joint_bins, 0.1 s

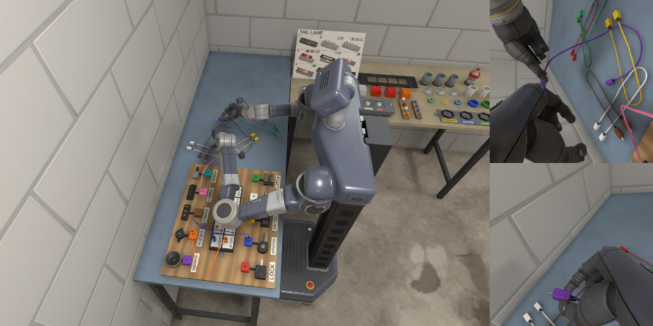R joints 84 50 -94 128 1 -83 124, 484 -322 213, 75 20 -64, 25 -97 -1, 3, tips 16 33 124, 16 58 125, 6 45 63, -10 43 56, -22 42 51. L joints 6 72 -80 86 59 -49 -37, 501 -169 192, 60 -15 -79, 24 97 0, 19, tips 15 -24 124, 15 -70 126, 6 -44 74, -10 -40 66, -22 -39 60. Torso joints 649. Base. Camera 241 778 1289, 7 -61 -79, -99 -12 0

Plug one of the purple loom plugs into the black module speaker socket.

126 139 147 133 152 135 117 0 128 129 127 128 127 127 128 128 128 128 128 128 128 128 128 128 128 128 128 128 128 129 51 128 128 128 128 128 128 128 128 128 128 128 128 128 128 128 128 128 128 128
